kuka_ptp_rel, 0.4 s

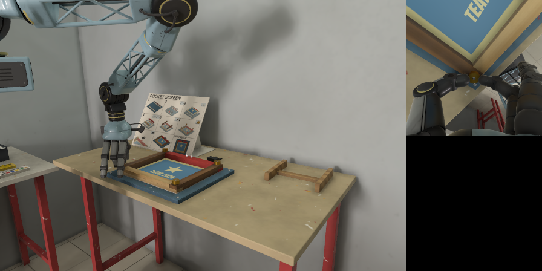R joints 29 83 51 133 66 -58 53, 429 152 50, 0 -1 -100, -56 -83 1, 16, tips 0 -21 158, 30 101 174, 0 18 160, -30 102 173. Torso joints 777. Camera 168 -948 433, 48 84 -25, 86 -50 -2

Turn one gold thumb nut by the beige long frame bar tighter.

PTP_REL {A1 2.90, A2 3.64, A3 2.28, A4 -0.25, A5 -0.49, A6 -3.75, A7 17.43}
GRIP(1.8)
SET_index({index_x 0.0, index_y -1.9, index_z 0.4})
SET_ring({ring_x 0.0, ring_y -2.0, ring_z 1.0})
SET_torso({t1 2.4})
